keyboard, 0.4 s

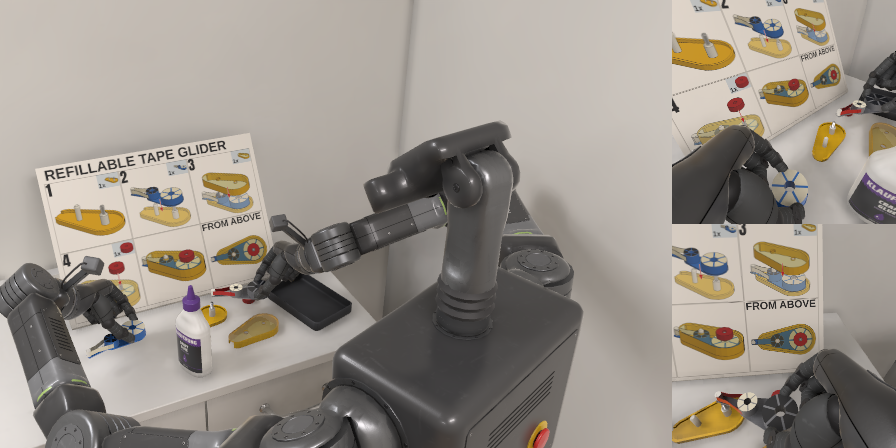R -106 824 1150, -59 81 -7, -11 0 99, 23, tips 15 20 124, 15 71 125, 6 45 63, -10 43 56, -22 41 51. L -319 829 1021, 57 82 6, 10 1 -99, 22, tips 15 -21 124, 15 -71 125, 7 -45 63, -10 -43 56, -22 -42 51. Camera 894, 2 51 86, 100 -5 0

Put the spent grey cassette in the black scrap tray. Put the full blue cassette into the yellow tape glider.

R> d63 f4 w6 e28 x15 L> d46 r1 w52 i1 q1 j1 x15
